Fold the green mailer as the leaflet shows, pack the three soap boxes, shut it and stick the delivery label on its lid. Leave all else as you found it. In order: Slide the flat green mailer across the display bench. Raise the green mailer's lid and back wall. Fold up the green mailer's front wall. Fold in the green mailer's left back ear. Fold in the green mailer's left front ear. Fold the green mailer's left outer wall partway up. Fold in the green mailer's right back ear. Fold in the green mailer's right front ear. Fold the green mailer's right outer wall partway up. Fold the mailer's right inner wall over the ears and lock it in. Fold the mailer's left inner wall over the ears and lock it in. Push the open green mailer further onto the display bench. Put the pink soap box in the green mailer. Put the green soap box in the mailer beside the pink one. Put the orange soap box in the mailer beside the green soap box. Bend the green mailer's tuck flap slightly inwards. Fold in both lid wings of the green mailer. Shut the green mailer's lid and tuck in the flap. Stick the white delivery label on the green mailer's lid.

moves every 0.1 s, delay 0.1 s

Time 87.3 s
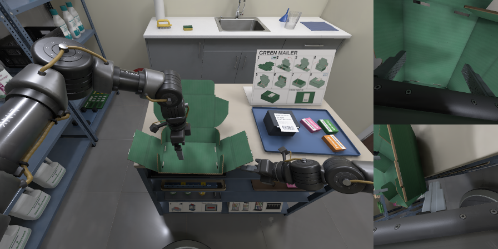C548 R560647326436566539571570500000e652569274 L498636345511599499504501600110e438540328 E500548

R497498536486485506500 L450488527494499507500
R493497530489489504500 L453498523494499507500
R492496519493493502500 L463507515
R495496510496496501500 L477514507498499503500
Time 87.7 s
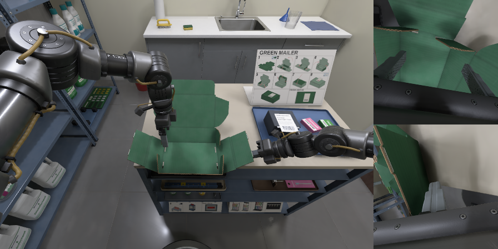C548 R561646337424564513565576499000e646566285 L481630353502600491502509600110e434535326 E500548

L488516502
R499500501 L496513500
L499508497
L500503493
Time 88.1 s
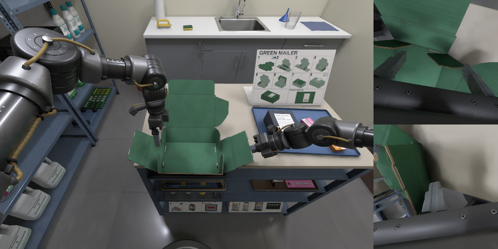C548 R560645340424564508564577499000e643565290 L475635356500599489501511599110e433538327 E500548

L500500488
L500500483
L500501481501500500500
L499502481502500500500
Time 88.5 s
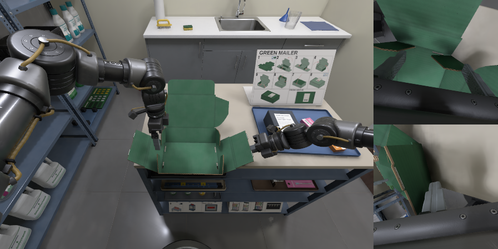C548 R560646340424564508564577499000e643565290 L475636352500599490501510599110e430538327 E500548

R500500500 L499503483502500500500e492499499
L499504485502500500500e493498499
L500503489
L500503492502500500500
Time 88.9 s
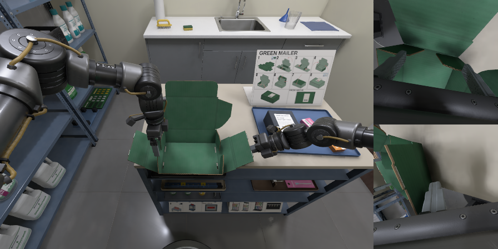C548 R560646340424564508564577499000e643566290 L475637346500600494501506600110e427538326 E500548

L500503496504500500500
L500504498505501500487
L500505499
L500507499502500500475
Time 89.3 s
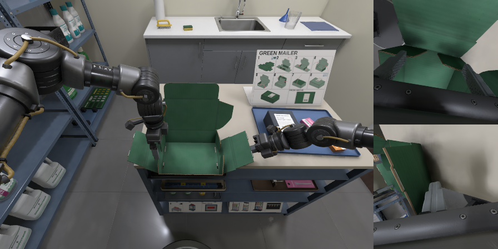C548 R560646340424564508564577499000e643566290 L475637344500600498501502600109e425537326 E500548

L500508500
L501508500501500500482
L503509499
L505508499500500500488
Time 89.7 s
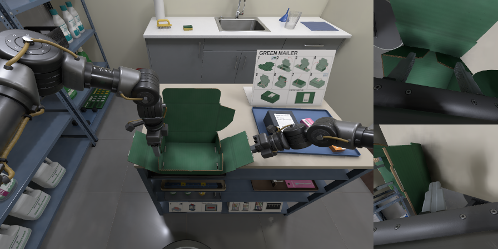C548 R560646340424564508564577499000e643566290 L475639344500600500501500600069e425539326 E500548

L506510499
L506509500500500500495
L505511500
L505510500
